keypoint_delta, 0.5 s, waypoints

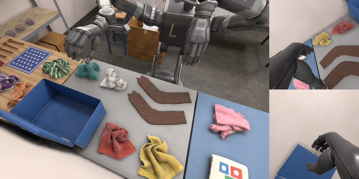R -184 310 330, -31 57 -76, -22 -82 -53, 45, tips 15 17 124, 21 77 125, 4 77 125, -13 78 122, -28 79 109. L 221 372 430, 0 100 0, 25 0 97, 96, tips 15 12 123, 21 -106 124, 4 -106 125, -13 -107 122, -28 -104 102. Base. Camera 1514, 0 84 54, 100 0 0

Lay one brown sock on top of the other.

R493503500501496497502504502t500500500i500500500m500500500r500500500l500500500 L493501500502499500502500500 B500500500
